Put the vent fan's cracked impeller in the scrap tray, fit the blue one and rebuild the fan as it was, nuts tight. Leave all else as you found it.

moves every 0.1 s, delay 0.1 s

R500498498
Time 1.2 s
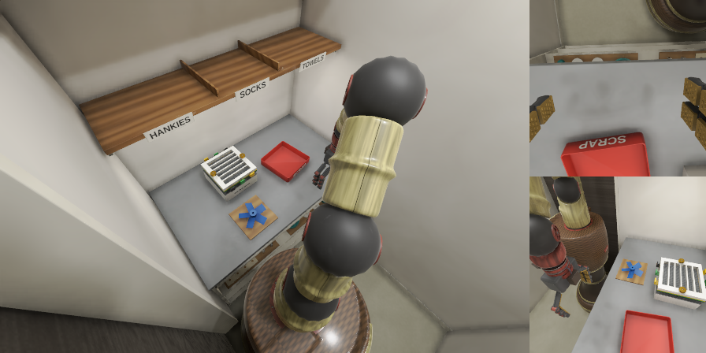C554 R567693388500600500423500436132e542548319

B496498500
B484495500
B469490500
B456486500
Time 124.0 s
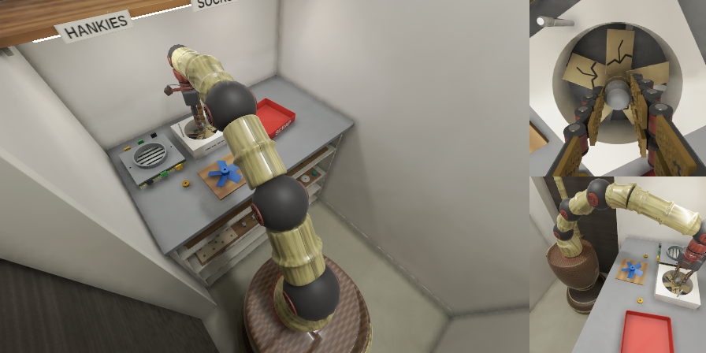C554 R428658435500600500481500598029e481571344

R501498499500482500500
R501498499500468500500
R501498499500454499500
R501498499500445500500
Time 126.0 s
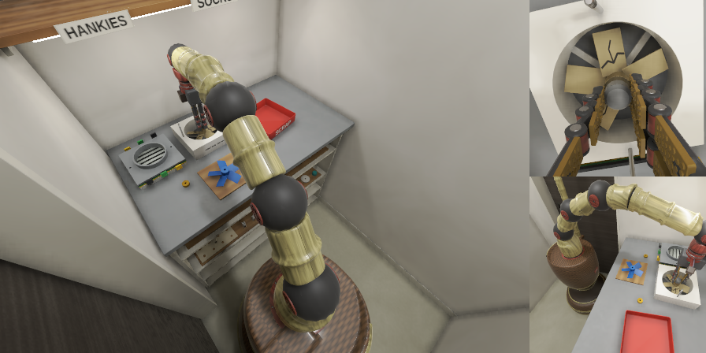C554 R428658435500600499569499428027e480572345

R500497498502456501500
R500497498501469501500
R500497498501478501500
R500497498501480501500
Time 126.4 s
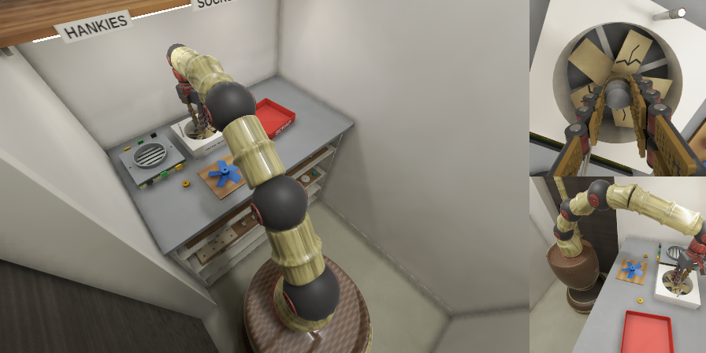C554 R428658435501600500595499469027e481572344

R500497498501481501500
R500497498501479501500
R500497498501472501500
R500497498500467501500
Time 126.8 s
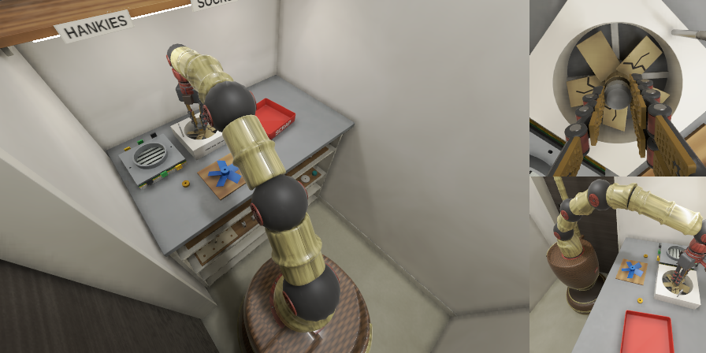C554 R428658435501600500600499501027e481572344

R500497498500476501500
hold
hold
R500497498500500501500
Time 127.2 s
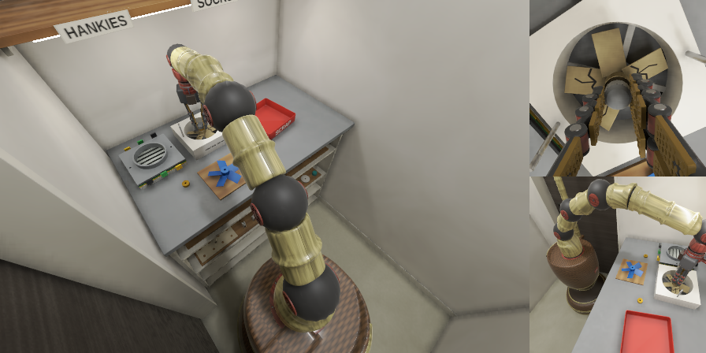C554 R428658435500600500597500522027e481571344

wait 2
R500497498500501501510
R500497498500502501509
hold
R500497498500506501500
R501499499500522501500
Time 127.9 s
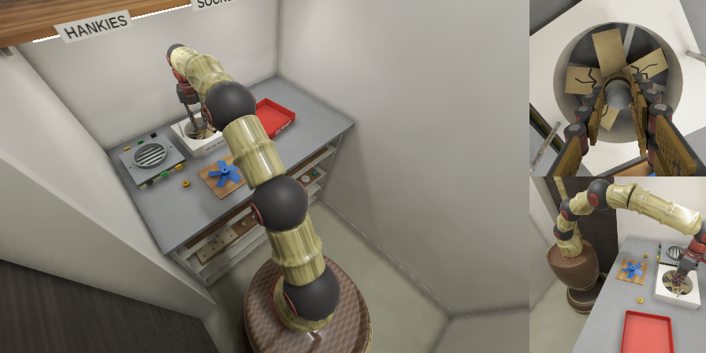C554 R428658435500600500598500521031e481571344

R501500500500541500500
R501499500500553500500
R500498499500558500500
R501498499500559501500
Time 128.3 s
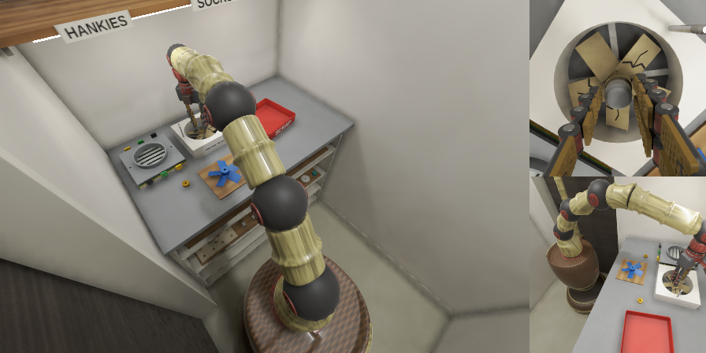C554 R428658435500600500597500474036e480572344

R501499499500560501500
R501499499500560501500
R501498499500560500500
R501498499500559500500
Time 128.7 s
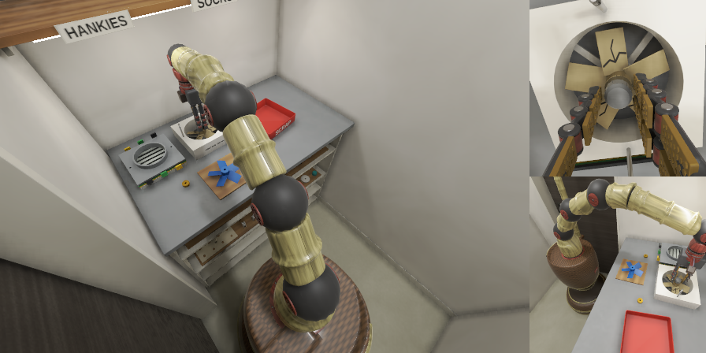C554 R428658435499600500537501407036e481571344

R501498499499559500500
R501499499499559501500
R501498499500560501500
R501498499500560500500
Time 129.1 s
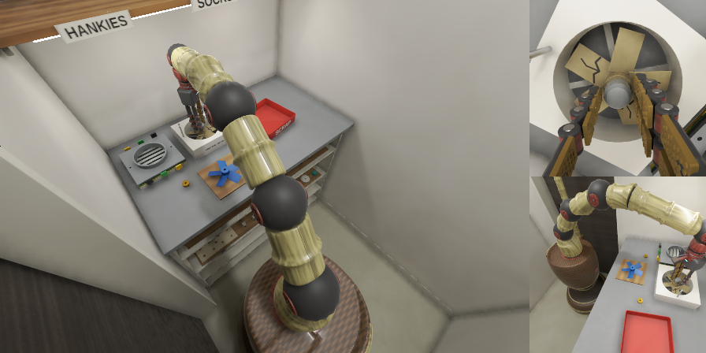C554 R428658435499600500457500410036e481571344

R501498499500560500500
R501498499500560500500
R501499498500560501500
R501498498500559501500
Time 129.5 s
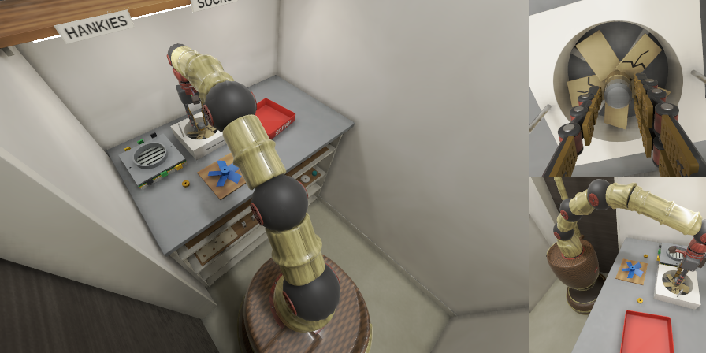C554 R428658435500600500404500472036e481571344

R501498499500559501500
R501498499500560500500
R501498499499560500500
R500498498499560501500
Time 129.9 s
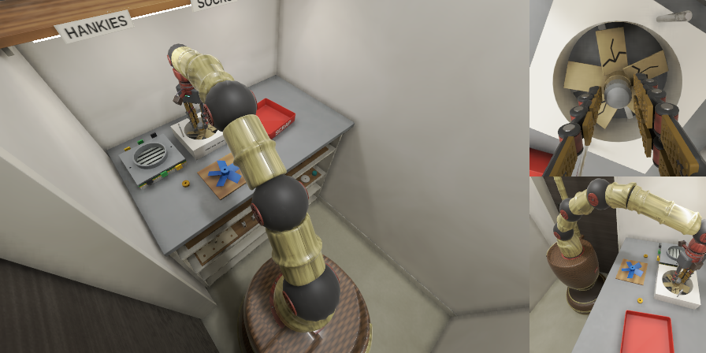C554 R428658435500600500414500552036e481571344

R500498499500559501500
R501499498500556500500
R501498498500550500500
R500498499500532500500
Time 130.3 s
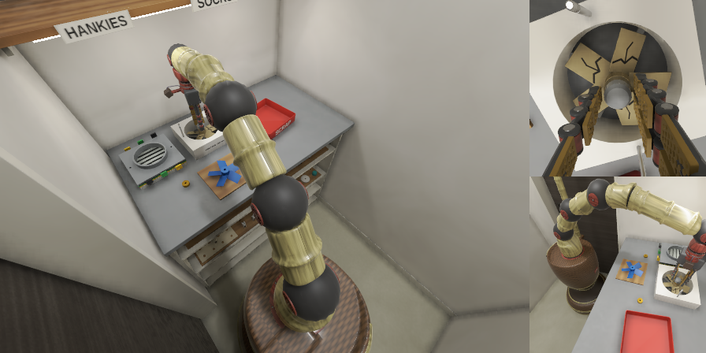C554 R428658435500600500477500597036e481571344

R500498499500514500500
hold
hold
hold
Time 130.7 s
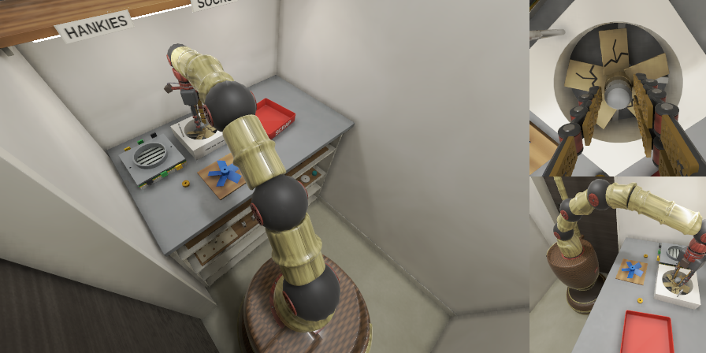C554 R428658435500600500497500600036e481571344

R501498499501499500483
hold
R501498499500499500500
R501498499500499500500
R501498499500498500500
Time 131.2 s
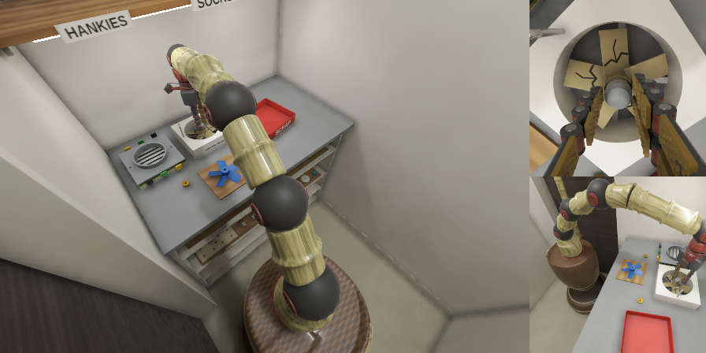C554 R428658435500600500496500600029e481571344

R501498499500494500500
R501498499500478500500
R501498499500460500500
R501498499500448500500
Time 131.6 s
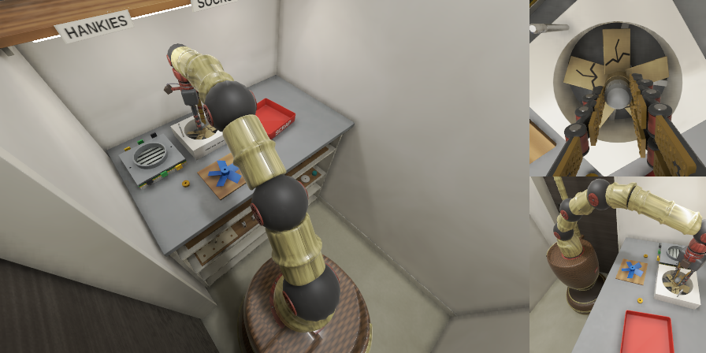C554 R428658435500600500476500597028e481571344

R501498499500443500500
R501498499501441500500
R501498499501440500500
R501498499501440500500
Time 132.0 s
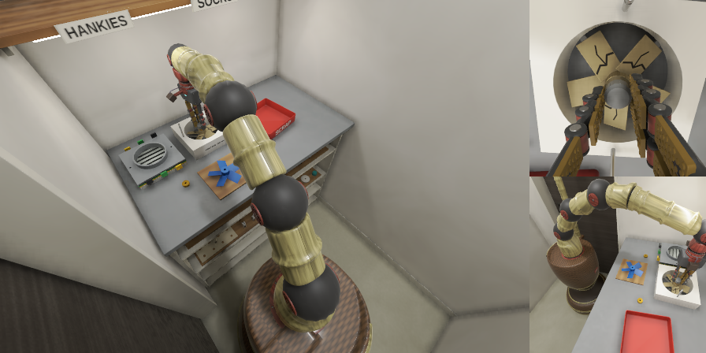C554 R428658435500600500414500552027e481571344

R501498499500440500500
R501498499500440500500
R501498499501440500500
R501498499501440500500
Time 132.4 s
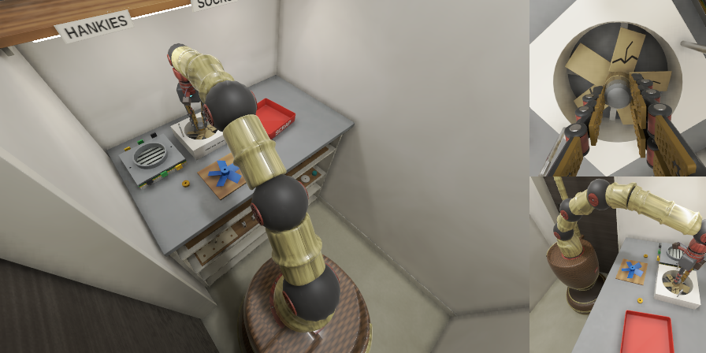C554 R428658435500600500404500471027e481571344

R500498499501441499500
R500498499500441499500
R500498499500440499500
R501498499500440499500
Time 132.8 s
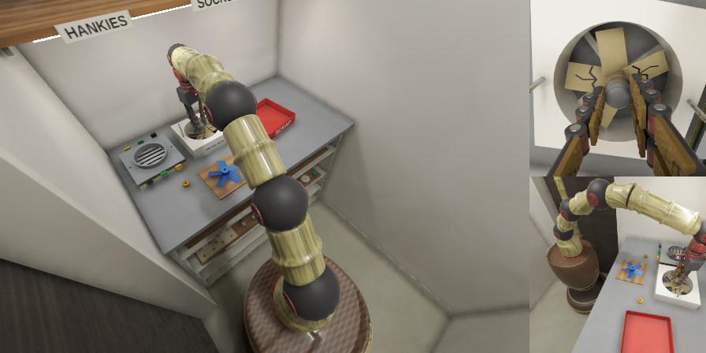C554 R428658435499600500456500410027e481571344

R501498499501440499500
R501498499501440499500
R501498498501440499500
R501498498501440500500
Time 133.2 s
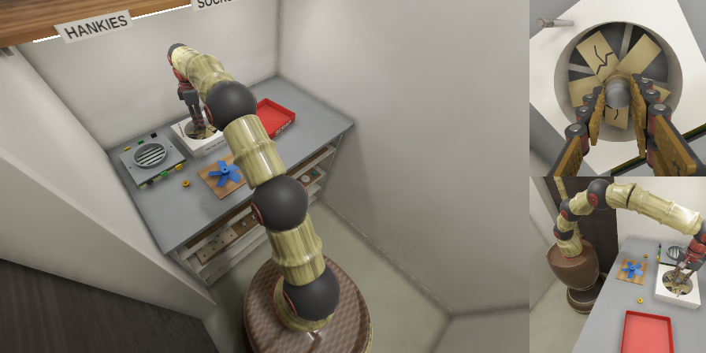C554 R428658435500600500537500407027e481571344

R501498498501440500500
R501498498501440499500
R501498498501441499500
R501498498501444500500
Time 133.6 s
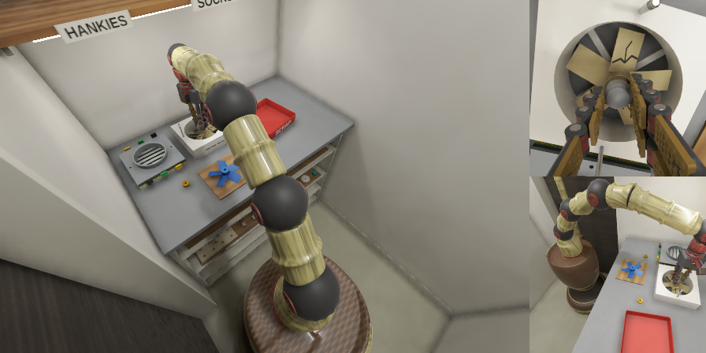C554 R428657435500600500594500465027e481571344

R501498499500450500500
R501498499500468500500
R501498499501486500500
hold
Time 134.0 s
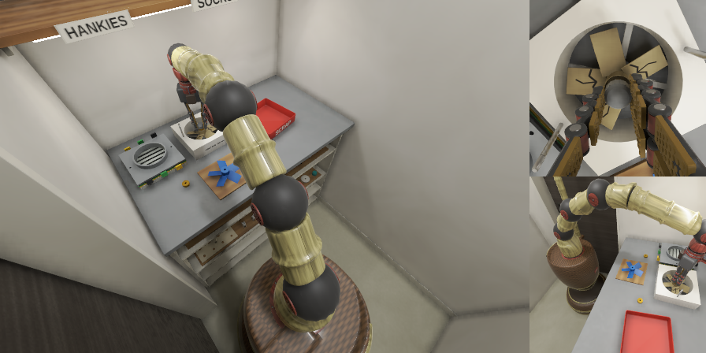C554 R428657435499600500598501521027e481571344

hold
R501498499500501500510
R501498499500501500509
R501498499500502500500
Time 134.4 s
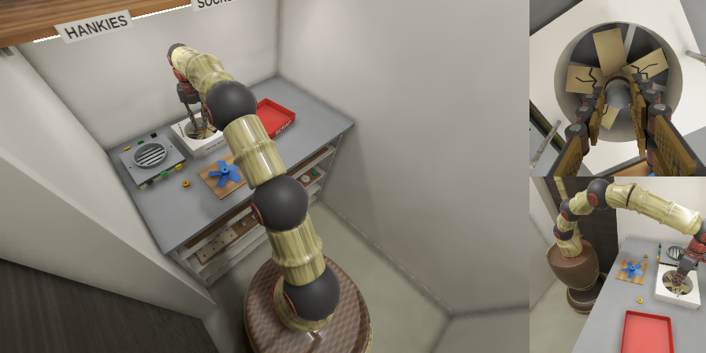C554 R428657435499600500598501522027e481571344

R501498499500506500500
R501498499500522500500
R500499499500539500500
R500499499500552500500
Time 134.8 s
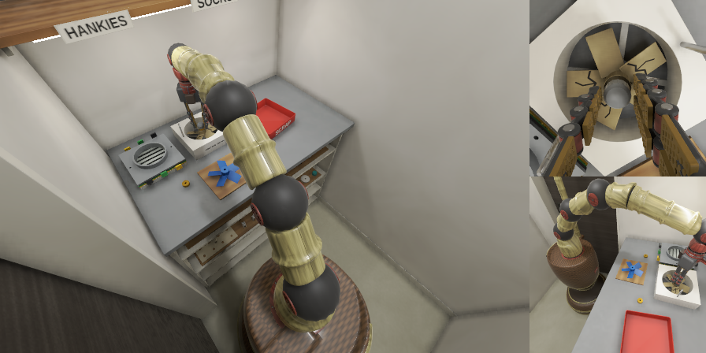C554 R428657435500600500600500494037e481571344

R500499499500557500500
R501498499500560500500
R501498499500560500500
R501498499500560500500
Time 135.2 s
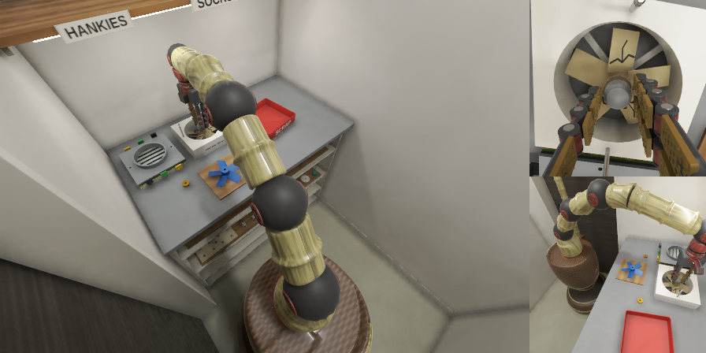C554 R428657435500600500564500423037e481571344

R500498499500560501500
R501498499500560501500
R501498499500559500500
R501498499500559500500
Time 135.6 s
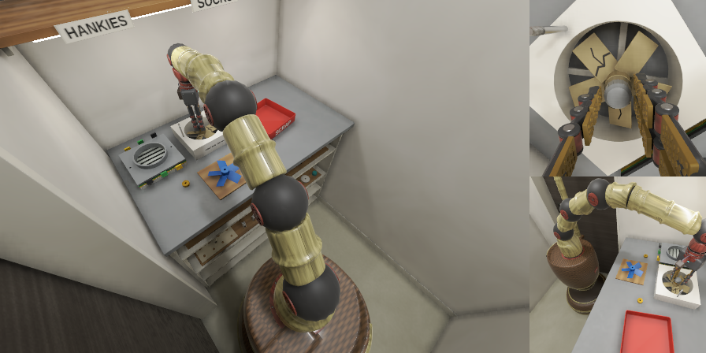C554 R428657435500600500487500401037e481571344

R500499499500560501500
R501499499500560501500
R502498499499560501500
R501498499499559500500
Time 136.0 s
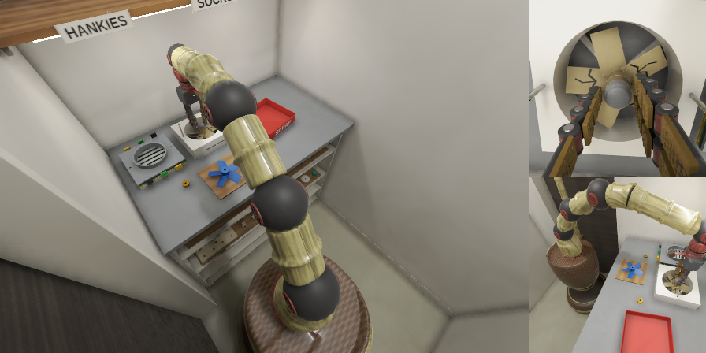C554 R428657435500600500418500443037e481571344

R501498499500559500500
R501499499500560500500
R501498498500560501500
R501498498500560501500
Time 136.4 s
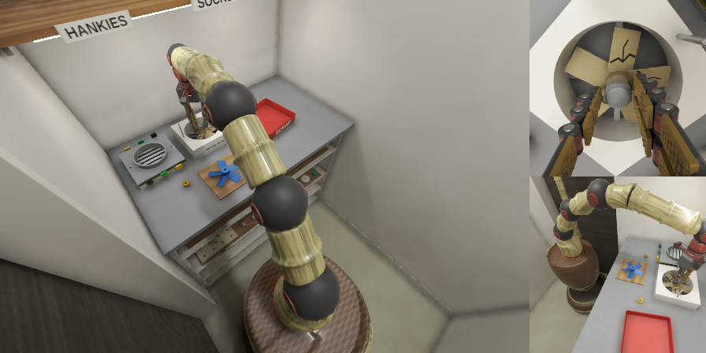C554 R429658435500600500401500512037e481571344

R501498499500559501500
R501498499500559500500
R501498499500559500500
R500498498500557501500
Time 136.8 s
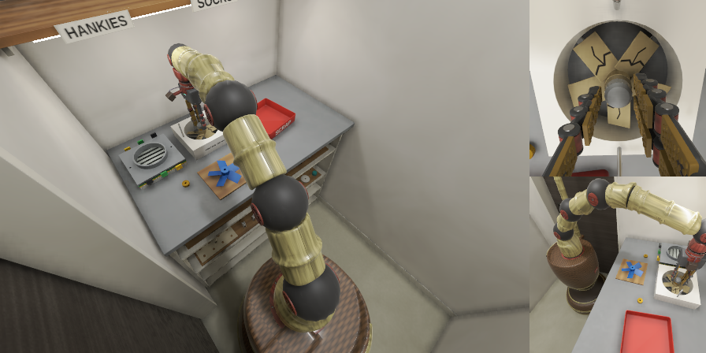C554 R429657435500600500450500587037e481571344

R500498498500551501500
R501498498500532500500
R501498499500513500500
R500499499
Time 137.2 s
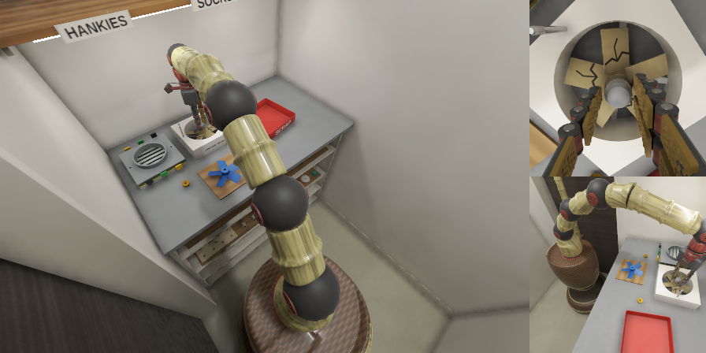C554 R428657435500600500496500600037e481571344

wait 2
R501498499500500500483
R501498499500499500500
hold
R501499499500499500500
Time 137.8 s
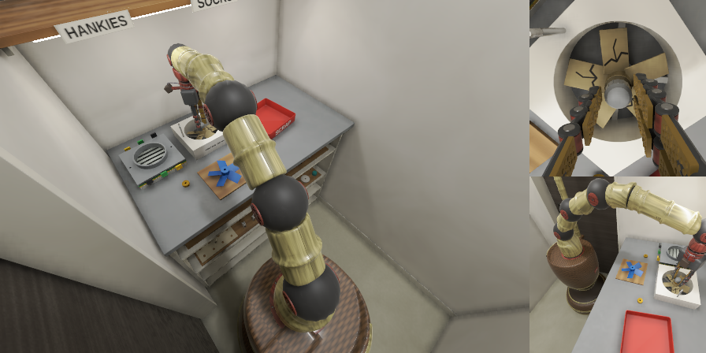C554 R428657435500600500495500600034e481571344

R501499499500498500500
R501499499500494500500
R501499499500479500500
R501498499500461500500
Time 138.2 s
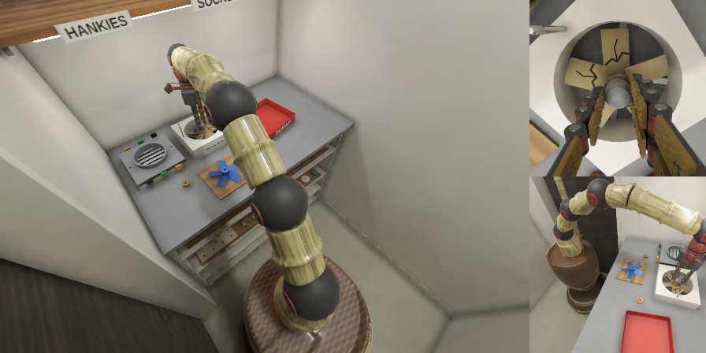C554 R428657435500600500489500599028e481571344

R501498499500448500500
R501498499500443500500
R501498499501441500500
R501498499501440500500
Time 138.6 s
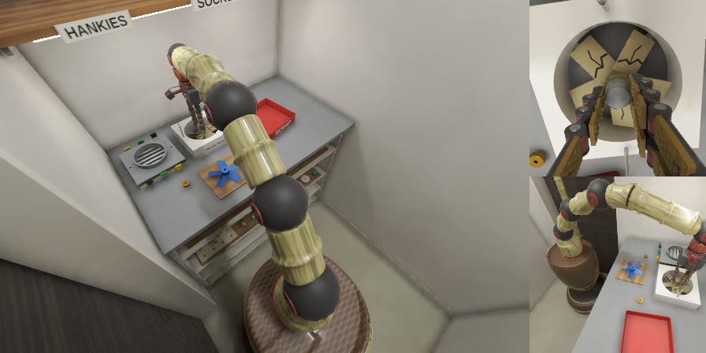C554 R429657435500600500427500568028e481571344

R500498499501440500500
R500498499500440500500
R500498499500440500500
R501498499501440500500
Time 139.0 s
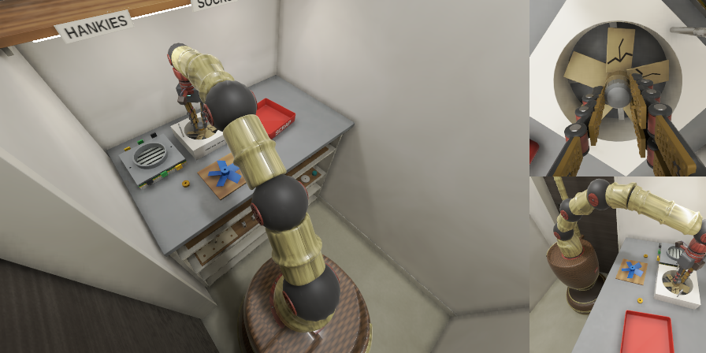C554 R428657435500600500400500491028e481571345

R501498498501440500500
R501498498501440500500
R501498498500440499500
R501498498500441499500
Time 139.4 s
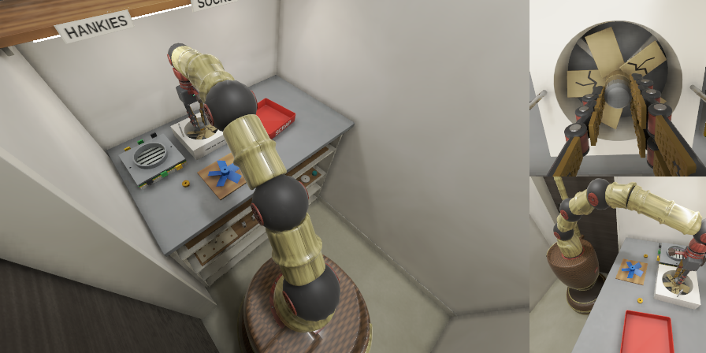C554 R428657435499600500439500421028e481571344

R501498498500441499500
R501498498500440499500
R501498498501440499500
R501498498501440500500
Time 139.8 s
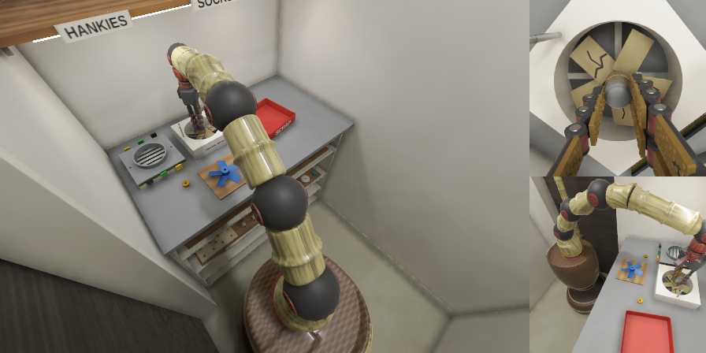C554 R428657435500600500518500402028e481571344

R501498498500440500500
R501498498500440500500
R501498499500440499500
R501498499500441499500
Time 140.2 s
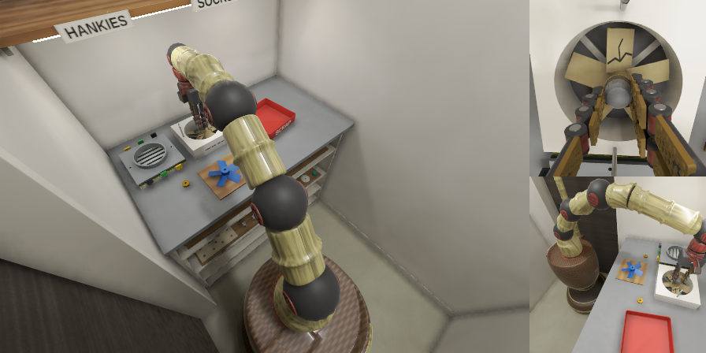C554 R428657435499600500585501447028e481571344

R502498499501444500500
R502498499501450500500
R501498499501468499500
R501498499500486499500
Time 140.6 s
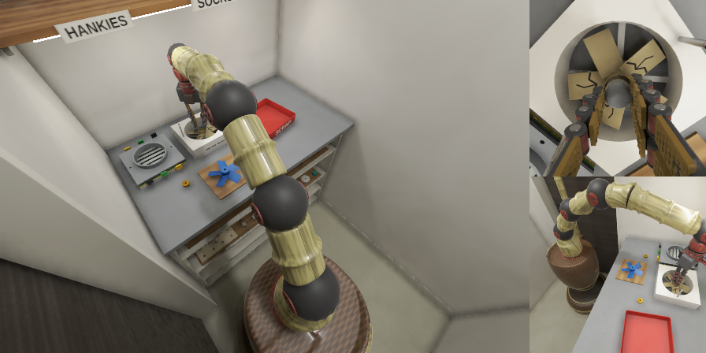C554 R428657435499600500599501517028e481571344

hold
hold
R501498499500501499510
R501498499500501499509
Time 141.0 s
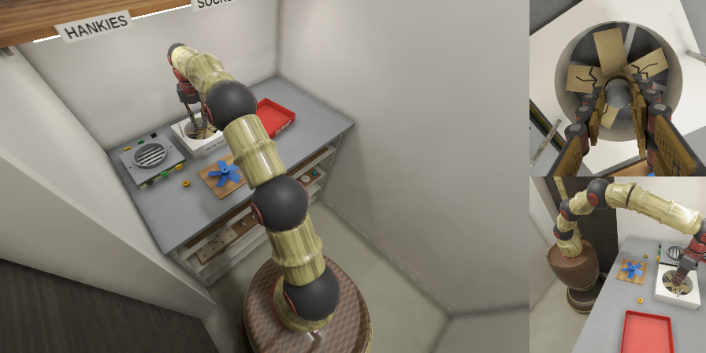C554 R428657435499600500597501522028e481571344

R501498499500502499500
R501498499500506500500
R501498499500522500500
R501499499500540500500
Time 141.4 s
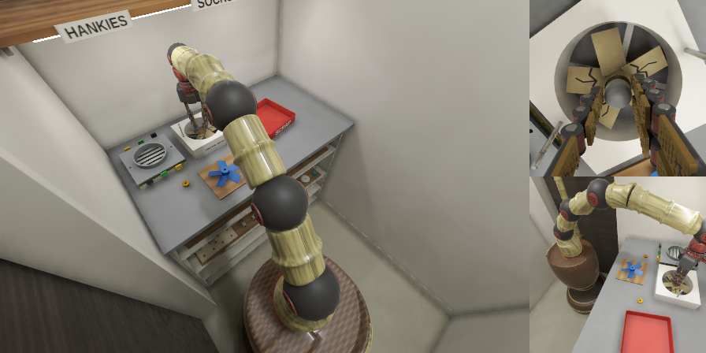C554 R428657435499600500600501510037e481571344

R500499499500552499500
R500499499500557500500
R500498499500559500500
R501498499500560500500
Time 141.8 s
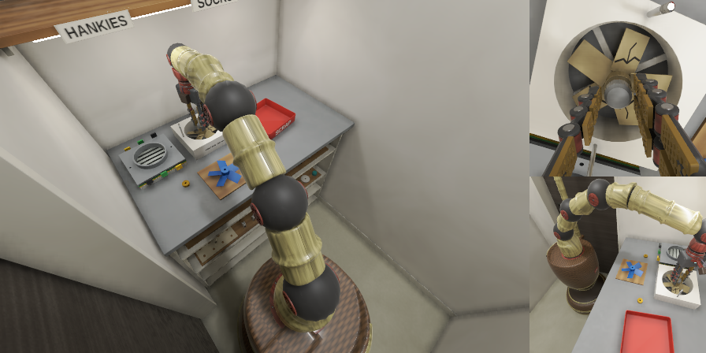C554 R428657435500600500579500438037e481571344

R501498499500560500500
R501499499500560501500
R501498499500560501500
R501498499500560500500
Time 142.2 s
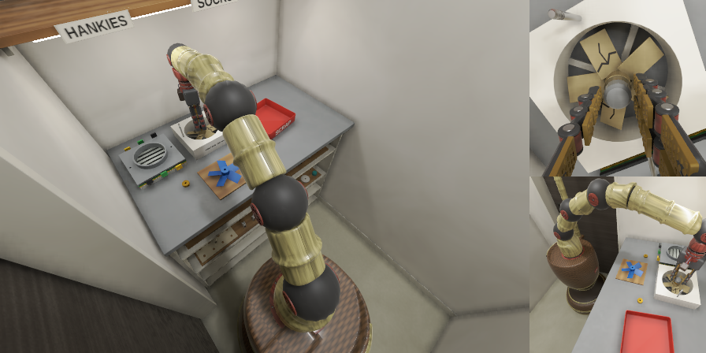C554 R428657435499600500507500400037e481571344

R501498499500559500500
R501499499500559500500
R501498499500560501500
R501498499500560501500
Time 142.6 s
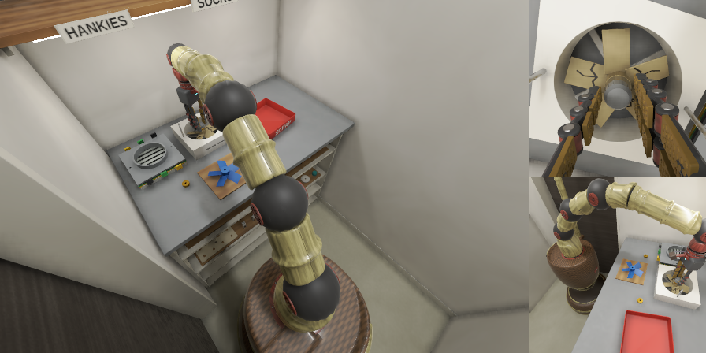C554 R428657435500600500431500427037e481571344

R501498499500560501500
R501498499499559500500
R501498499499559500500
R501499499500560500500
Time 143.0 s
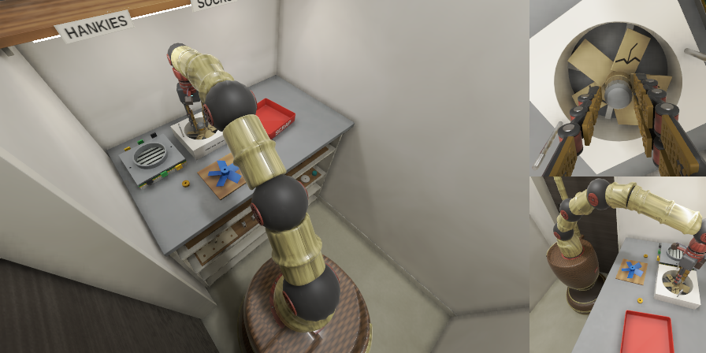C554 R428657435500600500400500491037e481571344

R501499498500560500500
R501498498500560501500
R500498499500559501500
R501498499500559500500
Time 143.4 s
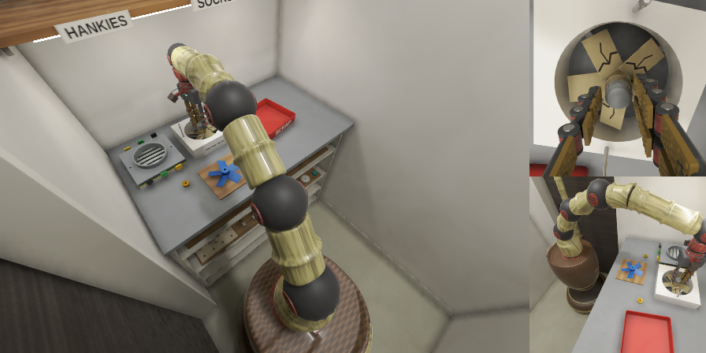C554 R428657435500600500434500575037e481571344

R500498498500557500500
R500498498500551500500
R500498499500532500500
R501498499500513500500
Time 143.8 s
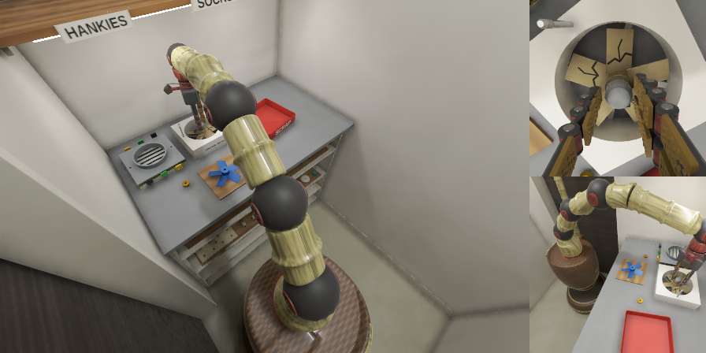C554 R428657435500600500494500600037e481571345

hold
hold
hold
R501499499501499500482
hold
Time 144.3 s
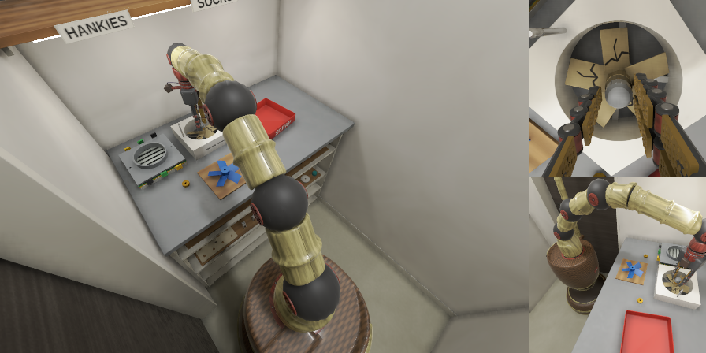C554 R428657435500600500496500600037e481571344

hold
R500498499500499501500
R500498499500498501500
R501498499500494500500
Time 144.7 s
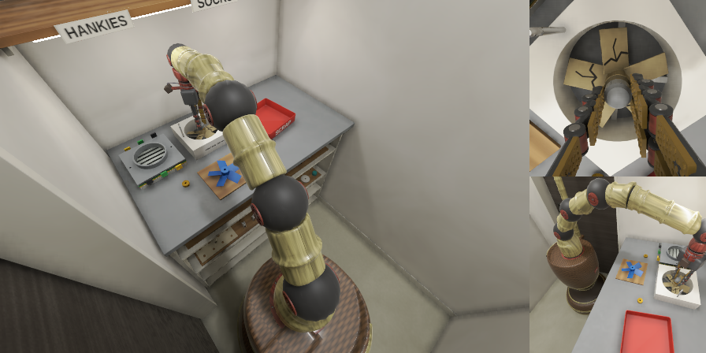C554 R428657435500600500495500600029e481571344

R501498499500479500500
R501498499500461500500
R501498499500448500500
R500498499501442499500
